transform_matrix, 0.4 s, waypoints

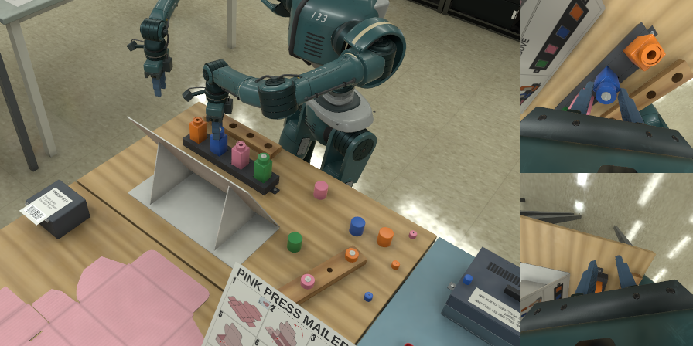R 478 -253 997, 0 2 -100, -64 -77 -1, 33. L 386 -24 963, 1 2 -100, -58 -82 -2, 45. Base. Camera 934 1147 2050, -37 -61 -70, -88 48 4
right matrix: 0.770 -0.638 -0.003 0.478 -0.638 -0.770 0.017 -0.253 -0.013 -0.011 -1.000 0.997; gripper: 0.033
left matrix: 0.816 -0.578 0.005 0.386 -0.578 -0.816 0.017 -0.024 -0.005 -0.017 -1.000 0.963; gripper: 0.045
base: 0.000 0.000 0.000

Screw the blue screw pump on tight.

left matrix: 0.999 -0.042 0.003 0.385 -0.042 -0.999 0.016 -0.024 0.002 -0.016 -1.000 0.963; gripper: 0.005
